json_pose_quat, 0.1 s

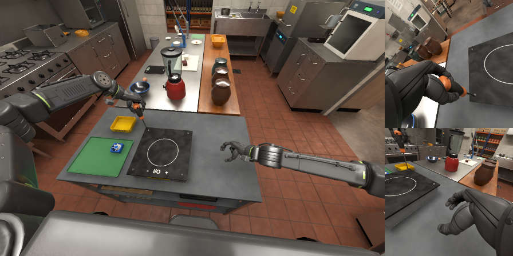R 418 -115 173, -13 51 -85, 97 25 1, 44, tips 12 11 104, 20 67 105, 5 68 105, -8 34 55, -18 33 50. L 582 334 259, -3 3 -100, -57 82 4, 26, tips 14 -18 105, 20 -56 105, 6 -57 105, -9 -36 47, -18 -35 43. Base. Head 6 52. Camera 129 9 721, 62 6 -78, 10 -99 0
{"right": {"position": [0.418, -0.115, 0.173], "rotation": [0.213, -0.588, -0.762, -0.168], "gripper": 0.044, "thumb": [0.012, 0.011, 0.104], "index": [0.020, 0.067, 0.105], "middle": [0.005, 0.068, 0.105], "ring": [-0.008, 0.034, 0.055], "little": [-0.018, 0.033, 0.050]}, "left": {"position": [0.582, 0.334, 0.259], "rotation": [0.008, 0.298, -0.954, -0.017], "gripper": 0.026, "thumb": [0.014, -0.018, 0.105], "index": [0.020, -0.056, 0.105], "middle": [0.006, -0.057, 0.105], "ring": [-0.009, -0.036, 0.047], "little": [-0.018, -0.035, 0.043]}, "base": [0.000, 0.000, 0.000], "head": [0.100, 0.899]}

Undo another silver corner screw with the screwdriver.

{"right": {"position": [0.419, -0.115, 0.173], "rotation": [0.213, -0.588, -0.762, -0.169], "index": [0.020, 0.068, 0.105], "middle": [0.005, 0.067, 0.105]}, "left": {"position": [0.583, 0.330, 0.259], "rotation": [0.003, 0.032, -0.999, 0.000], "gripper": 0.011, "thumb": [0.015, -0.039, 0.099], "index": [0.019, -0.046, 0.103], "middle": [0.006, -0.048, 0.102], "ring": [-0.009, -0.035, 0.047]}}
